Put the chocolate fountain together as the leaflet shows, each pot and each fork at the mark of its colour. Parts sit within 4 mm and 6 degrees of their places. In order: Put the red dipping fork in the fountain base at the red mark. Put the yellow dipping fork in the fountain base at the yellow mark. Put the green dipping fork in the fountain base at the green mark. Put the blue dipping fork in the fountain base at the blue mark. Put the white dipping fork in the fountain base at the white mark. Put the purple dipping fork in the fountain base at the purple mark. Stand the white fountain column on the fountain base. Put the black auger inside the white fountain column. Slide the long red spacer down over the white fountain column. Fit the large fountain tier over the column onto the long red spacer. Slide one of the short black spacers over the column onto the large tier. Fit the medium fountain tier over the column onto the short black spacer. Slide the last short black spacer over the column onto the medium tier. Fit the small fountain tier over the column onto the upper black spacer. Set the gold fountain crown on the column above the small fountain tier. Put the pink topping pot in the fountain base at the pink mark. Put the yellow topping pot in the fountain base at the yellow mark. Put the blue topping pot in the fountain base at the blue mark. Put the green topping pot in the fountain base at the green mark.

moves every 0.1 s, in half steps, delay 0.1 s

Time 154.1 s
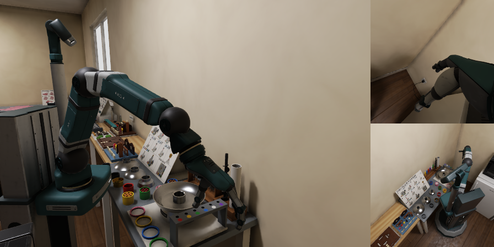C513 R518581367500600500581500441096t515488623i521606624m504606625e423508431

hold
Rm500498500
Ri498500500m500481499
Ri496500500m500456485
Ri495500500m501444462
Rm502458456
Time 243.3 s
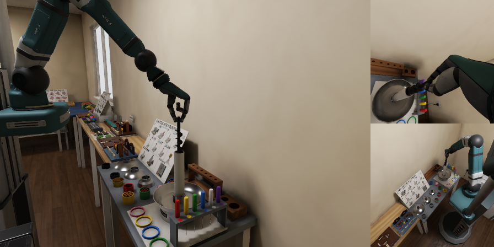C513 R494545450501600499600499494001t515533624i516554626m507545563e403433453

R500580500
R498578501
R500568500
R499552498
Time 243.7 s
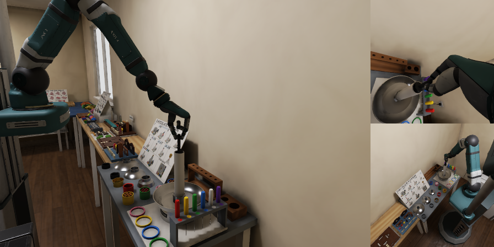C513 R494562450501600499600499494001t515533624i516554626m507545563e413440452

R499532498501500497500
hold
R498502501
R498500501500500500500
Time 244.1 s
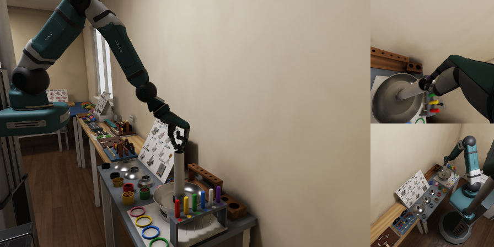C513 R494568449502600499600498494001t515533624i516554626m507545563e416442452

R500500500
Rt501506499i501493498
R500502500t500499500i500499500
Rt500498500i500502500
Rt500496500i499504500
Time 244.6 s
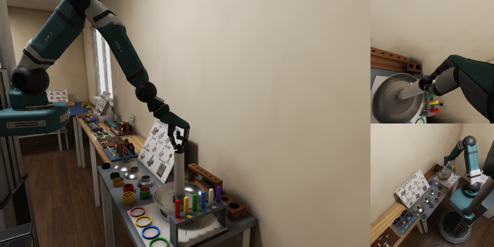C513 R494568450502600499600498494004t515531624i516555626m507545563e416442452

Rt500490500i498517500m500500502
Rt500477500i499525500m500500504
R500488500t500476500i499527499m500499504
R500466500t500484500i500518499m499499507
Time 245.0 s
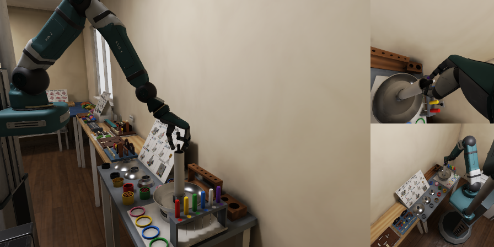C513 R494567450502600499600498494034t515513625i515578626m507544566e416442452

R490462513504504500500t500494500m499499507
R473480534513510499500
R458512553521516498500m500500503
R448544565525520497500
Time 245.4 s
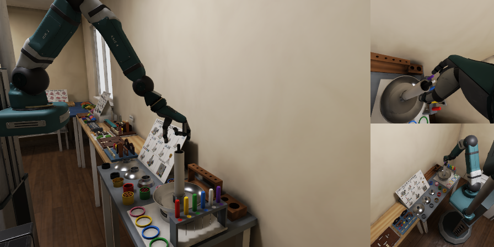C513 R489564456503600507599498487044t515506625i515587625m506543573e411438454

R443564569528520495500
R439570571528520494500
R437570570528518494500
R434570567528516494500
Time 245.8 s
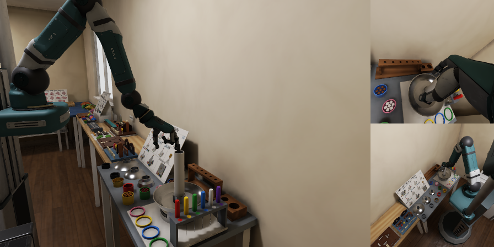C513 R477577470509596526596499473044t515506625i515587625m506543574e418444459

R431572561527514492500
R428574558529512491500
R422572554528510489500
R420572548526508490500
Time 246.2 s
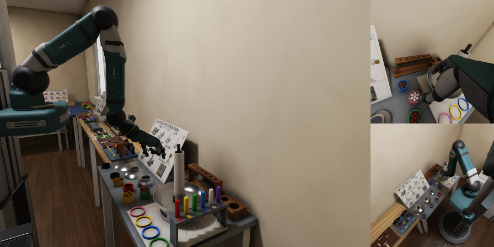C513 R462592482518589543593499464044t515506625i515587625m506543574e429459468

R415572541526506490500
R413572536528506489500
R410570533528504489500
R411572530526500490500
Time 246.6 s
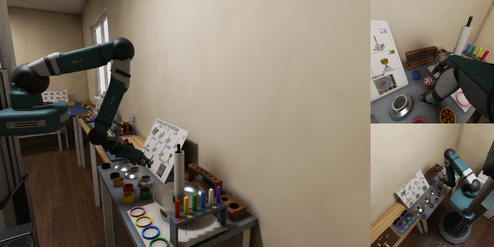C513 R445606490525578558592500460044t515506625i515587625m506543574e439487479

R420574527522498489500
R437578520518496491500
R458572514513498495500
R477556507507498497500
